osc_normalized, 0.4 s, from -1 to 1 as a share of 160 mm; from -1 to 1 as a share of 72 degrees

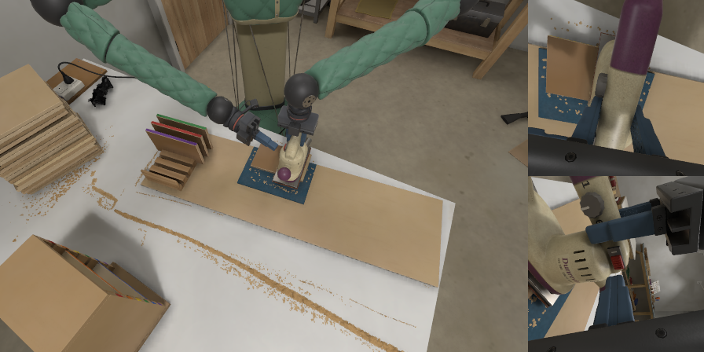R 804 -27 973, 60 77 -22, 14 18 97, 0. L 780 48 960, 1 1 -100, 43 90 1, 34. Base. Camera 1306 -76 1669, -49 1 -87, 8 100 -3

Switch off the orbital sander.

[-0.028, -0.045, 0.000, 0.000, 0.000, 0.000, 1.00, -0.021, -0.046, 0.000, 0.000, 0.000, 0.000, 0.56, 0.000, 0.000, 0.000]
